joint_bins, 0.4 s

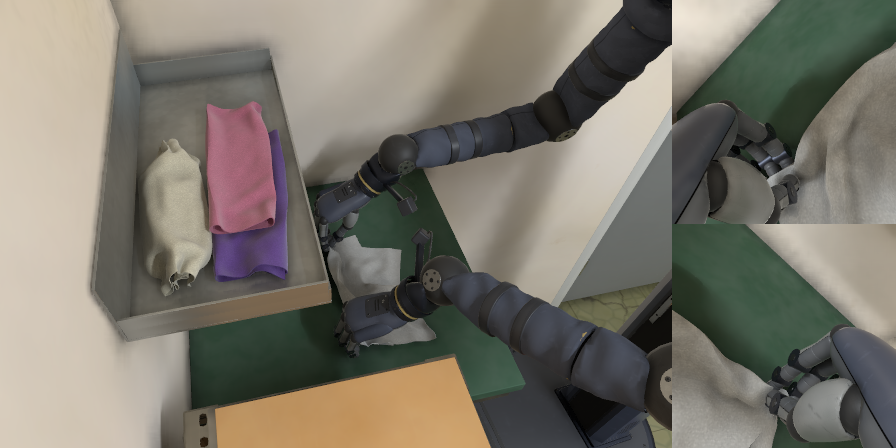R joints 3 18 -2 87 18 -45 0, 548 -313 29, 14 0 -99, 99 2 14, 0, tips 21 49 121, 25 60 127, 5 48 123, -12 48 122, -28 50 109. L joints 46 -2 -86 57 10 -50 69, 553 -110 13, 5 -2 -100, -96 27 -5, 0, tips 16 -44 120, 21 -57 124, 4 -59 123, -12 -58 122, -28 -60 109. Torso joints 917. Camera 713 286 818, -18 -62 -76, -96 28 -1

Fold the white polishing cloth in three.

128 128 128 128 128 128 128 0 128 128 128 128 128 128 128 128 128 128 128 128 128 128 128 127 128 128 128 126 128 129 0 128 126 128 128 129 128 128 129 128 128 129 128 128 129 128 128
